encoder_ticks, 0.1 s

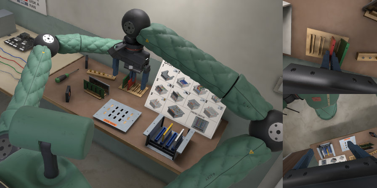R joints 132 29 -75 112 -41 105 -85, 425 2 484, 0 0 -100, 0 100 0, 110. L joints 114 36 -123 76 113 -77 39, 942 299 68, 1 0 -100, -12 99 0, 6. Torso joints 505. Base. Camera -243 -410 1034, 70 37 -61, 55 -82 13
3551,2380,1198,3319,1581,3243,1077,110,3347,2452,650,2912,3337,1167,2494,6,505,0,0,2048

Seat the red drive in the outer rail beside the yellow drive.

3552,2380,1199,3320,1582,3243,1078,110,3375,2448,649,2906,3355,1144,2487,0,505,0,0,2048
